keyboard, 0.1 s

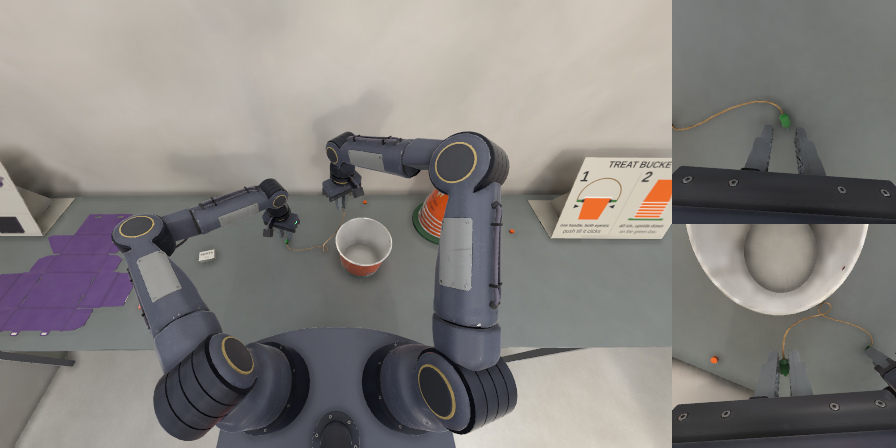R 18 604 505, 0 100 0, -84 0 -55, 10. L -182 733 471, 0 100 0, -95 0 31, 25. Base. Head 0 54. Camera 777, 0 81 58, 100 0 0

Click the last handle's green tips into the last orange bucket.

R> x10 L> f2 s1 q4
